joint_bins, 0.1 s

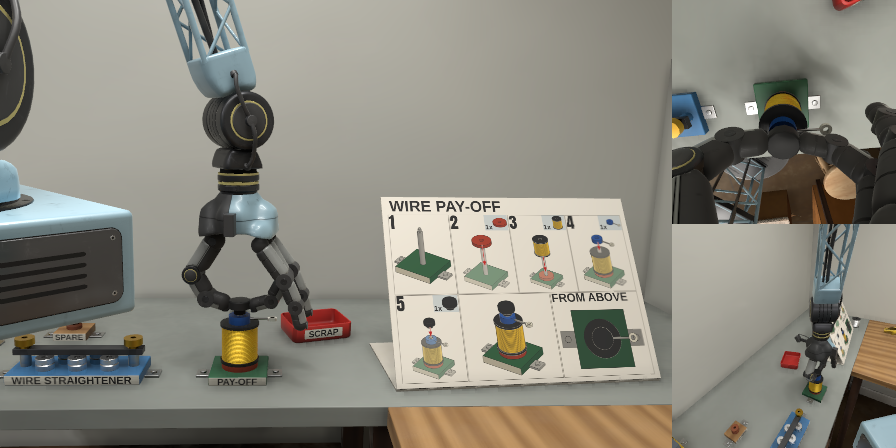R joints -40 35 -22 132 39 18 35, 496 165 104, 1 -1 -100, 63 -77 1, 26, tips 0 -26 157, 30 94 176, 0 23 160, -30 94 177. Torso joints 581. Base. Camera -61 -549 389, 72 67 -17, 69 -73 3

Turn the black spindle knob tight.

121 130 119 128 140 132 157 18 128 128 128 128 128 128 128 128 128 128 128 128 128 128 128 128
